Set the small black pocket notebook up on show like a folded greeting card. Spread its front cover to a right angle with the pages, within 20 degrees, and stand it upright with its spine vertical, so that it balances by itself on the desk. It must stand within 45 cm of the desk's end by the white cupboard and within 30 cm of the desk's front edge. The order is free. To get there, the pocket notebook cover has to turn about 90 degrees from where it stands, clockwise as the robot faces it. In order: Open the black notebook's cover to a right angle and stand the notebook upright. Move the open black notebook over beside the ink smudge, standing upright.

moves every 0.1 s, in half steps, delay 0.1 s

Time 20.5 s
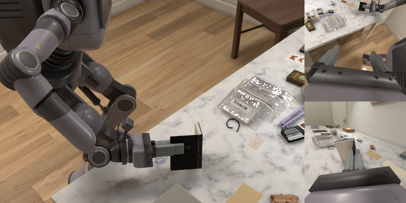C540 R513691432599505511512474404005e412637449 L513639585502567426400497494094e499653676

hold
hold
hold
R498508487517500499500
R497518476532498497500
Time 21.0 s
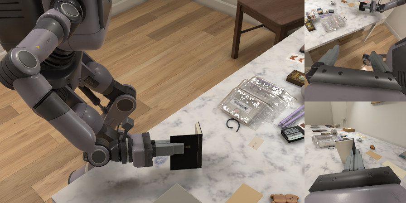C540 R513691432599505511512475404005e412637449 L513640585502567426400497494094e499653676

R497522474537498496500
R499520477530500496500
R500512485519500499500
hold
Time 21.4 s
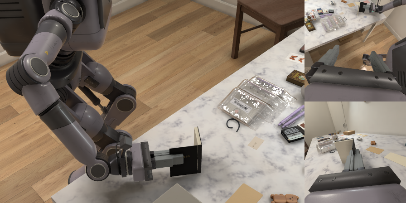C540 R513695427599500513513498401005e418641448 L513639585502567426400497494094e499653676

hold
hold
R500500500501500498529
hold
hold
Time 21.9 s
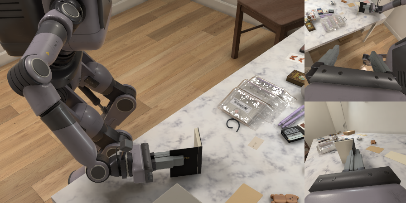C540 R513695427599500513513500401005e418642448 L513640585502567426400497494094e499653676

hold
hold
hold
R498498499499500502500
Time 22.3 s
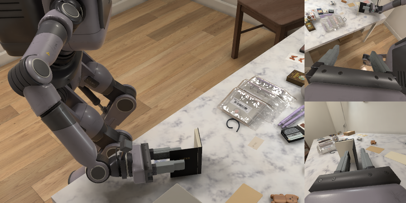C540 R513696427599500513513500401034e419642448 L513639585502567426400497494094e499653676

R488490499499500504500
R476476497498500508500
R459454496497500518500
R449434495498500529500
